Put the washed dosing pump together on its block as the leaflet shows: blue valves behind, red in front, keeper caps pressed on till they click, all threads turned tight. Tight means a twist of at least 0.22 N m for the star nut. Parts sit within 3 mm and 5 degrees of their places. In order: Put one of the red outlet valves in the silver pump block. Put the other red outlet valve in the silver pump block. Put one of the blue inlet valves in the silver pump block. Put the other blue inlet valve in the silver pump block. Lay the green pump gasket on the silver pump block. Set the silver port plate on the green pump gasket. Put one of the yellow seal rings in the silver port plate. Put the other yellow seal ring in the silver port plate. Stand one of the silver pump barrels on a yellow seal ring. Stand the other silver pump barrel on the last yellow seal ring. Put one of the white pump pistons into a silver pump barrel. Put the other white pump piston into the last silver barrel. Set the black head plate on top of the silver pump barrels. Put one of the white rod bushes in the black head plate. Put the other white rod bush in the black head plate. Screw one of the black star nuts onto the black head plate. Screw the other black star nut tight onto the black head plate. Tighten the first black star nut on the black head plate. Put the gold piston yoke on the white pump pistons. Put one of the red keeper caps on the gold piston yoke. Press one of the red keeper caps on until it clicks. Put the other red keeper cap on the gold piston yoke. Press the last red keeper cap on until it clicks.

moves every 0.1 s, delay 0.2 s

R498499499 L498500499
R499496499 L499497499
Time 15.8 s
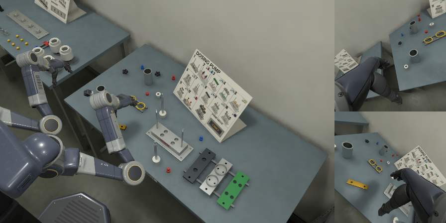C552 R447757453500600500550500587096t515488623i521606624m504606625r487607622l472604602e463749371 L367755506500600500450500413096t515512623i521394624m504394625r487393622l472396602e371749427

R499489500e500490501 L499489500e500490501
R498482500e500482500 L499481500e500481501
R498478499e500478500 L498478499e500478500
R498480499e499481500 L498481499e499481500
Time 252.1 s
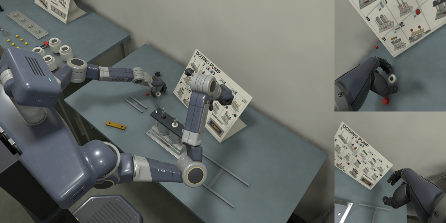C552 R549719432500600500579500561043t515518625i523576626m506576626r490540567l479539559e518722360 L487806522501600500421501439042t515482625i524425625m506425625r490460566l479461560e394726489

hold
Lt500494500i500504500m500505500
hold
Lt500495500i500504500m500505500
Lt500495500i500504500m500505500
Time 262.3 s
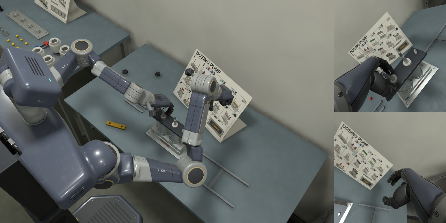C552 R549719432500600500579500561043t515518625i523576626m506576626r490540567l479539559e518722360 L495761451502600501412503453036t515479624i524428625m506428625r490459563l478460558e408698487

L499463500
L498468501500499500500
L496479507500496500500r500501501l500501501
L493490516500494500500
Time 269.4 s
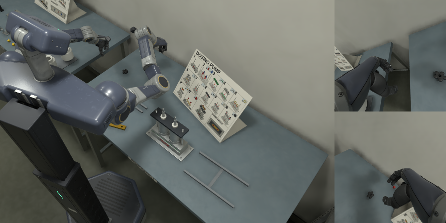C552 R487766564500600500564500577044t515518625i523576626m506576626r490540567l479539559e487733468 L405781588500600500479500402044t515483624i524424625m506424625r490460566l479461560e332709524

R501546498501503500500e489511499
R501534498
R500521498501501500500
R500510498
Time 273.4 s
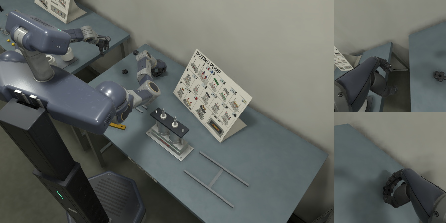C552 R485808565499600500569501572026t515523624i524566626m506561625r490540567l479539559e477742468 L405781588500600500479500402044t515483624i524424625m506424625r490460566l479461560e332709524

Rt501512498i499495499m500497498r500500498l500500499
Rt501518496i499492498m500494496r500500497l500500497
Rt501516496r500500497
Rt500511497i499494498m500494497r500500497l501500497
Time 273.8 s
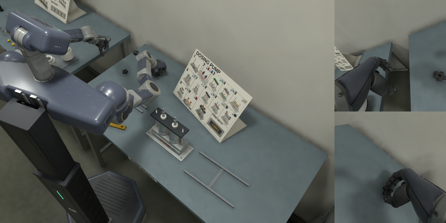C552 R485808565499600500569500572024t515524624i524565625m506560626r490540566l479539559e477742468 L405781588500600500479500402044t515483624i524424625m506424625r490460566l479461560e332709524

Rr500500497
Rr500500497l501501498
Rr500500497l500500498
hold
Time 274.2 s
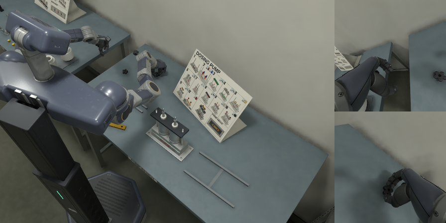C552 R485808565499600500569501572023t515525624i524565625m506560625r490540562l479539556e477742468 L405781588500600500479500402044t515483624i524424625m506424625r490460566l479461560e332709524

R500499499r500501497l500500498e502493504
Re505489505
Re506489505
Rr499501499l500501499e505489505
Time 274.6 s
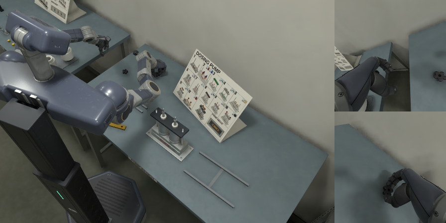C552 R485808565499600500569501572023t515525624i524565625m506560625r490540559l479540553e478742468 L405781588500600500479500402044t515483624i524424625m506424625r490460566l479461560e332709524

hold
Re501493503
Rr500501499l500501499
hold
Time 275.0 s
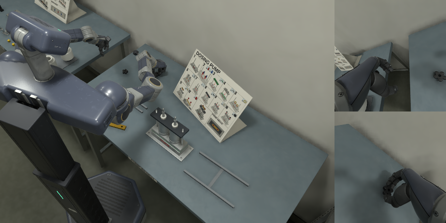C552 R485808565500600500569500572023t515525624i524565625m506560625r490541557l479540552e480738469 L405781588500600500479500402044t515483624i524424625m506424625r490460566l479461560e332709524

hold
R500491498500499500500
R500480498500498500500
R501467497500495500500
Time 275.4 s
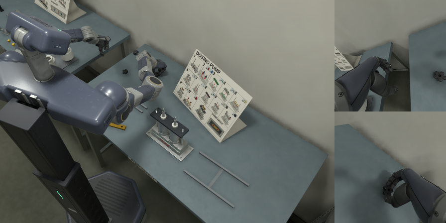C552 R486808565499600500569500572023t515525624i524565625m506560625r490542556l478542551e481737469 L405781588500600500479500402044t515483624i524424625m506424625r490460566l479461560e332709524

R503457493500491500500
R506452487500488500500t501513497r500501500
R509451480500487500500t501514497i499493499m500494498e532490480
R512454472500487500500t501516496i499492498m499493497e534491475
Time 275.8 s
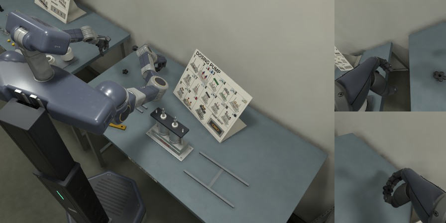C552 R486795564500600500563500577023t515525624i524565625m506560625r490542556l478542551e488735466 L405781588500600500479500402044t515483624i524424625m506424625r490460566l479461560e332709524

R515459466499487500500t501517496m499492497e532494470
R517464462499487501500e529496466
R518465460499487501500e527495464
R518467459499488500500e524495464
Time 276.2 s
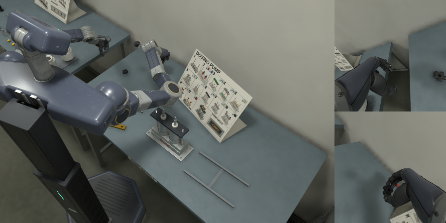C552 R491775554500600500547500588022t515525624i524565625m506560625r490543556l478542551e503732454 L405781588500600500479500402044t515483624i524424625m506424625r490460566l479461560e332709524

R518467459500488500500e520495465
R518467459500488501500e517493465
R518467459499488501500
R517469462499488500500
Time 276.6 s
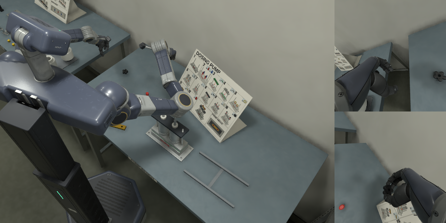C552 R498761536500600501530499595022t515526624i524565625m506560625r490543556l478542551e513730438 L405781588500600500479500402044t515483624i524424625m506424625r490460566l479461560e332709524

R515472466499489500500
R511479475499492501500
R507486484500495501500
R503493492t500513497i499493498m500493497
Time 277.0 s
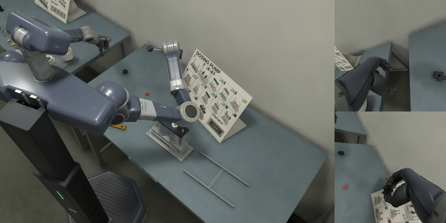C552 R506747520501600500514500599022t515526624i524565625m506560625r490543556l478542551e518727424 L405781587500600500479500402044t515483624i524424625m506424625r490460566l479461560e332709524

Rt500510498i499495499m500494498
hold
hold
Rt500511497
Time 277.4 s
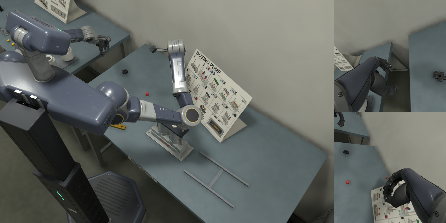C552 R508744516500600500509500600022t515525624i524565625m506560625r490543556l478542551e519727421 L405781588500600500479500402044t515483624i524424625m506424625r490460566l479461560e332709524

hold
R499500499
hold
hold
hold
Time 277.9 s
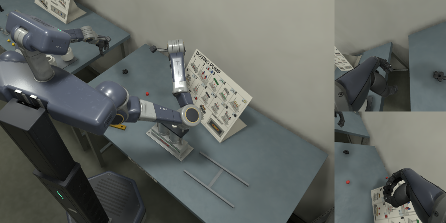C552 R508744516500600500509500600022t515525624i524565625m506560626r490543556l478542551e519727421 L405781587500600500479500402044t515483624i524424625m506424625r490460566l479461560e332709524

B498501496
B490502484
B480504467
B471506451
B465508440
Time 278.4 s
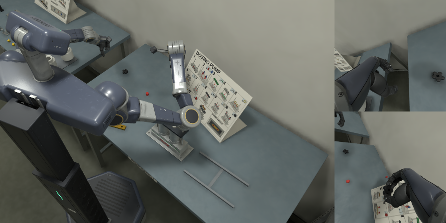C552 R509745514499600500511500599022t515525624i524565625m506560626r490543556l478542551e518727417 L408782587500600499477499403044t515483624i524424625m506424625r490460566l479461560e333709524

B461509435
B461509435
B464508440
B471506449
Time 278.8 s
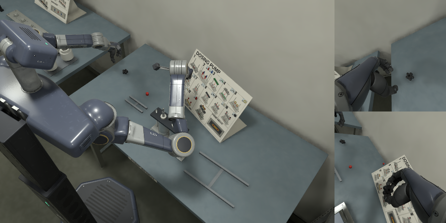C552 R514744484500600500525500597022t515525624i524565625m506560626r490543556l478542551e508727383 L425781572500600500463500407044t515483624i524424625m506424625r490460566l479461560e343708521

B479504463
B489502481
R500500502499500500500
R500500502
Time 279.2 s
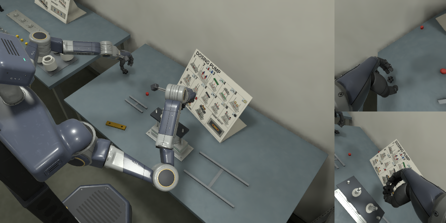C552 R515744449500600501542500591022t515525624i524565625m506560626r490543556l478542551e494727356 L443781551500600500447500415044t515483624i524424625m506424625r490460566l479461560e353709516

hold
hold
hold
hold
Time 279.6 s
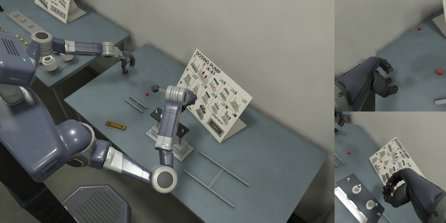C552 R516745449499600499543501590022t515525624i524565625m506560626r490543556l478542551e494726355 L444782551500600499446500416044t515483624i524424625m506424625r490460566l479461560e354709516

hold
hold
hold
R499498499
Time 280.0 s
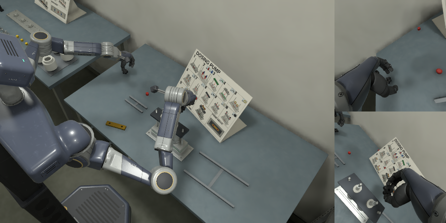C552 R515744447500600500543500590022t515525624i524565625m506560626r490543556l478542551e493726354 L444781550500600500446500416044t515483624i524424625m506424625r490460566l479461560e353709516

R499491496500498500500
R499485492500496500500
R500484482500494500500
R502487472500493500500
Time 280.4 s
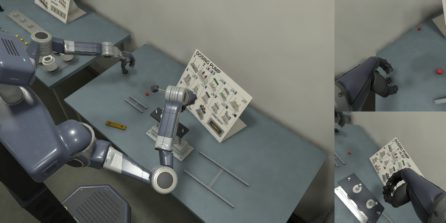C552 R516743447500600500542500591022t515525624i524565625m506560626r490543556l478542551e494726354 L444781550500600500446500416044t515483624i524424625m506424625r490460566l479461560e353709516

R502496468500492500500
R501508471501491500500 L499499499
R501522479500491500500
R500530487500492500500e487518489
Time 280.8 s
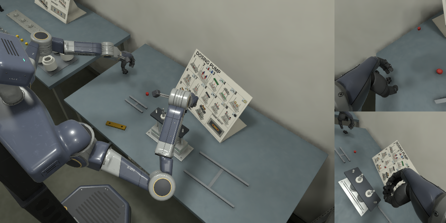C552 R516738439500600500534500594022t515525624i524565625m506560626r490543556l478542551e492726348 L444781550500600500446500416044t515483624i524424625m506424625r490460566l479461560e353709516

R499528495500495500500
R499519498
R499509499
hold
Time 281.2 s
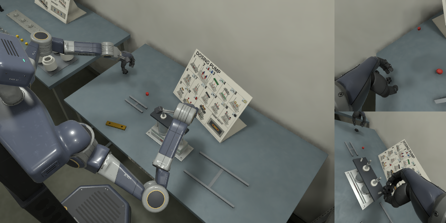C552 R517749431500600500522500598022t515525624i524565625m506560626r490543556l478542551e486734342 L444781550500600500446500416044t515483624i524424625m506424625r490460566l479461560e353709516

hold
R499499500
hold
hold
hold
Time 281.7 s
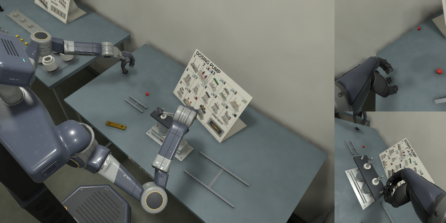C552 R517752431500600500522500598022t515525624i524565625m506560626r490543556l478542551e485735342 L444781550500600500446500416044t515483624i524424625m506424625r490460566l479461560e353709516

R499500501501500500500
R500501502502500501500
R500506501502500501500
R499512500
R498513500
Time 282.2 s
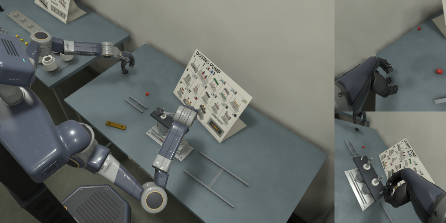C552 R517752432499600501522499598022t515525624i524565625m506560626r490543556l478542551e485736342 L444781550500600500446500416044t515483624i524424625m506424625r490460566l479461560e353709516

R498512499
R499510499
R499508499
R499508500
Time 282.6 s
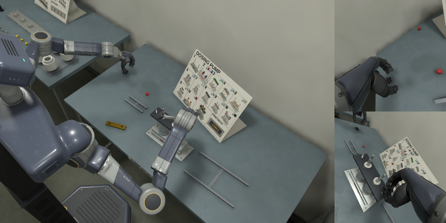C552 R517757432499600502522498598022t515525624i524565625m506560626r490543556l478542551e483739342 L444781550500600500446500416044t515483624i524424625m506424625r490460566l479461560e353709516

R499507500500503499500
R499504499500519500500e496504497
R499501499500536501500
R499500500500545501500t500513498i499494498m500493497
